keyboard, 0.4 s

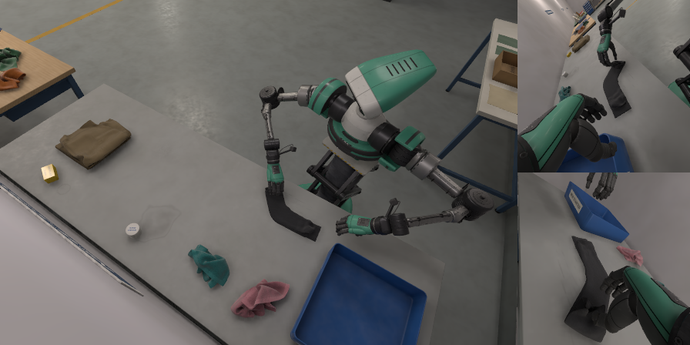R 145 1100 667, 3 98 -17, 19 -18 -97, 41, tips 15 19 124, 21 75 125, 4 75 125, -13 75 122, -27 77 109. L 414 988 413, -1 100 -1, 90 0 -43, 52, tips 15 -13 124, 21 -81 125, 4 -81 125, -13 -81 121, -27 -83 109. Base. Camera 1161, 4 82 57, 100 -5 0

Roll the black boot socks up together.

R> a4 f1 w24 k6 l1 z2 thumb 0 -1 0 index 0 0 1 little 0 2 0 L> x1
